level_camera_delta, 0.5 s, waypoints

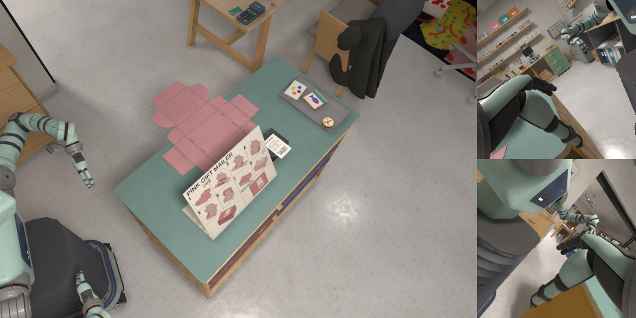R -494 1335 148, -32 89 33, -40 -44 80, 81, tips 13 -10 103, 18 89 104, 3 90 105. L -555 1274 550, 2 93 -37, -64 30 70, 81, tips 13 10 103, 18 -89 104, 3 -90 105. Base. Camera 2239, 5 89 46, 100 -5 0

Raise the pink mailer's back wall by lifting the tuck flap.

R500500501500500500500t500500500i500500500m500500500 L500500500500499500500 B502655386
